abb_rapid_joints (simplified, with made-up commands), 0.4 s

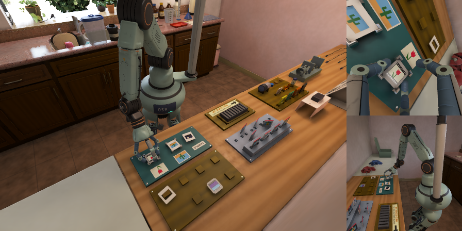R joints 29 31 129 -69 -36 84, 453 -125 30, 59 24 -77, 68 -67 30, 61, tips 0 -41 146, 32 19 147, -32 20 147. Torso joints 291. Base. Camera 904 -124 694, -72 15 -68, 20 98 1
MoveAbsJ [29.3,31.2,129.0,-69.4,-35.5,84.5], v10, fine, tool0;
g_MoveTo 61.4;
Set_thumb [0.0,-40.7,146.3];
Set_index [32.4,18.9,146.7];
Set_middle [-31.8,20.4,146.7];
Set_torso [290.5];
Set_base [0.0,0.0,0.0];

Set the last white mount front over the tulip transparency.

g_MoveTo 71.9;
Set_thumb [0.0,-43.7,146.3];
Set_index [37.8,22.0,146.7];
Set_middle [-37.8,22.4,146.7];
Set_base [0.1,-0.1,0.0];
